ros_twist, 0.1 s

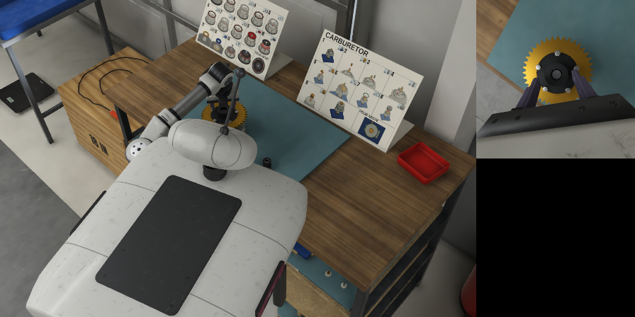R 732 298 155, 30 19 -93, 52 -85 0, 62. Base. Camera -473 -418 1447, 58 32 -75, 44 -90 -4

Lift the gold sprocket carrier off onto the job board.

twist: {linear: {x: 0.015, y: 0.009, z: -0.080}, angular: {x: 0.00, y: 0.00, z: 0.00}}
gripper: {position: 0.062}
cmd_vel: {linear: {x: 0.000, y: 0.000}, angular: {z: 0.00}}
